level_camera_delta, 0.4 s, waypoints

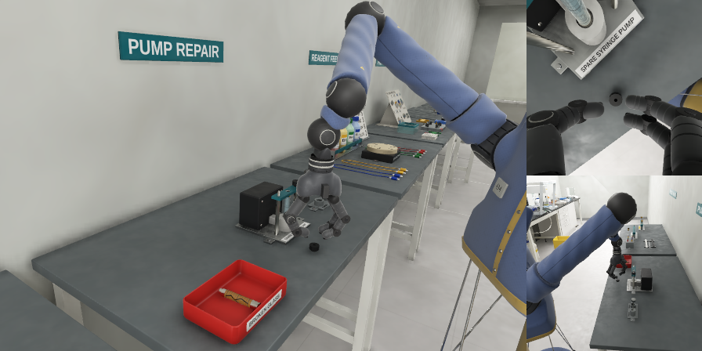R 150 425 820, 0 100 0, 98 0 19, 29, tips 0 -27 158, 15 25 160, -15 25 160. Camera 1289, 1 31 95, 100 -4 0

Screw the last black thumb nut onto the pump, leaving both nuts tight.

R500542501500500501499t500500500i500500500m500499500
